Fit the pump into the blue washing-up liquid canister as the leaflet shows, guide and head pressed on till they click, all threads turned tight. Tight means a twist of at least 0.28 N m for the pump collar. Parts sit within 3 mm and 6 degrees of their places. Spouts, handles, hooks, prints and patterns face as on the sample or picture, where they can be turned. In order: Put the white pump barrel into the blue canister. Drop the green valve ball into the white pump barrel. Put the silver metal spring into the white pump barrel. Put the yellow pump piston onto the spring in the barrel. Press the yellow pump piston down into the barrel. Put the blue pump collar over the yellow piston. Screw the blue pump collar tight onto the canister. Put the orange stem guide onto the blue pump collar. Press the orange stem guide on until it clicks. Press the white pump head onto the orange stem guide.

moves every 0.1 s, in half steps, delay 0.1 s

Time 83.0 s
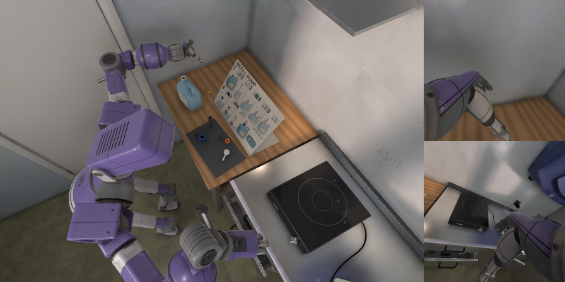C562 R508680258500600500600500501096t515488623i521606624m504606625r487607622e458686213 L464715498558577526545497411070t515512623i515398625m506456575r490460566e375677440

L449500513500494500500 B506502484
L455502513500494500500 B505501486
L463500508500496500500 B504501488
L470498505500496500500 B504501491
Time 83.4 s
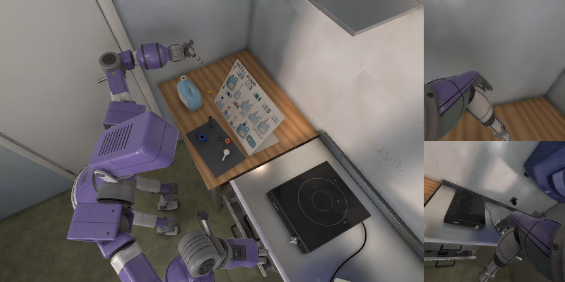C562 R507680254500600500600500497096t515488623i521606624m504606625r487607622e455686211 L464715498558577526544497410070t515512623i515398625m506456575r490460566e376675438

L475500507 B503501493
L483502506 B502501495
L488500503500498500500 B501500496
hold
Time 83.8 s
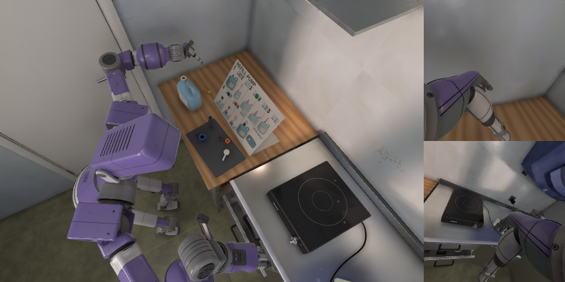C562 R507680252500600500600500495096t515488623i521606624m504606625r487607622e454686210 L464715498558577526544497410070t515512623i515398625m506456575r490460566e377674437

hold
hold
hold
L502502498498504502500t500495501i500504500
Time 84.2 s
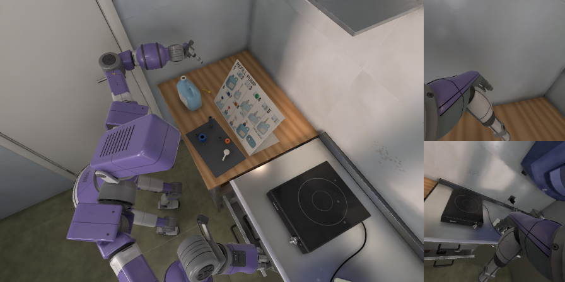C562 R507680251500600500600500495096t515488623i521606624m504606625r487607622e454686209 L464715498558577526544497410070t515512623i515398625m506456575r490460566e377674437

L504502496499508506500t500490501i500510500
L509504491495514511500t500489501i500509500
L515506486493520515500t500489500i500506498
L518510482492526519500t500489494i500507490
